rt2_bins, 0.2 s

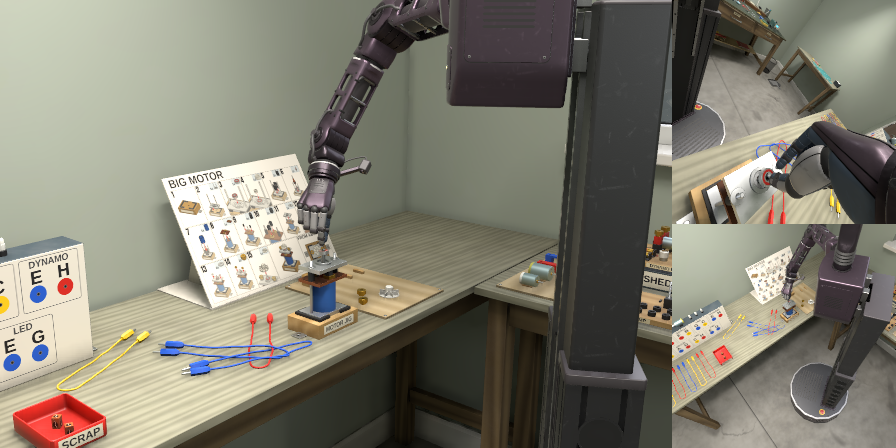R 364 -276 183, 0 0 -100, 7 100 0, 1, tips 13 29 104, 13 49 105, 6 36 62, -9 34 55, -18 33 50. Base. Camera 84 1118 599, 17 -95 -26, -98 -18 0

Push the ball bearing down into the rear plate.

0 128 128 127 128 128 155 253 128 128 128 128 128 128 128 128 128 128 128 128 128 128 128 128 128 128
